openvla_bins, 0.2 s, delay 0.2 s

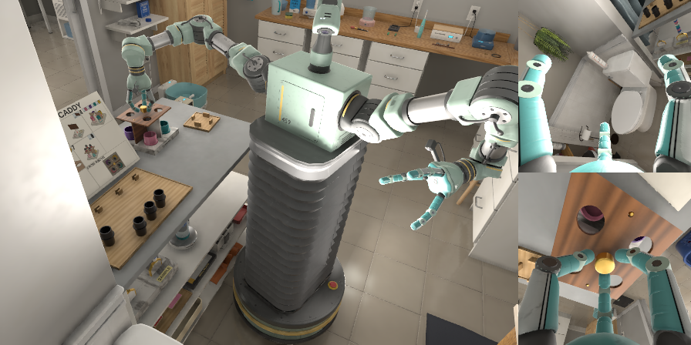R -475 -268 1477, -5 78 63, -91 -29 28, 33, tips 0 -24 146, 22 12 147, -21 12 147. L 354 52 881, -94 32 -14, -26 -37 89, 142, tips 0 82 147, 71 -41 147, -71 -41 147. Base. Camera 897, 5 -78 -63

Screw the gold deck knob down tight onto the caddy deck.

128 128 128 128 127 127 59 128 128 128 128 128 128 128 128 128 128 128 128 128 128 128 255 128 128 128 128 128 128 128 128 128 128 128 128
